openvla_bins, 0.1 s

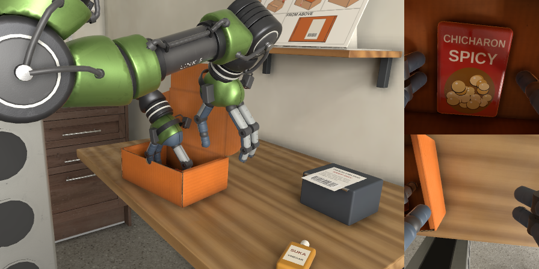R 46 22 666, 9 92 38, 73 20 -65, 86, tips 0 -52 146, 12 51 147, -12 51 147. L -76 99 821, 7 93 36, 73 20 -66, 94, tips 0 56 145, 12 -55 147, -12 -55 147. Base. Camera 1135, 3 -97 -26

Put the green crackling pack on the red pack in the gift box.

128 128 128 128 128 128 174 128 128 128 128 128 128 128 128 128 126 112 122 128 128 128 190 128 128 128 128 128 128 128 128 128 128 128 128
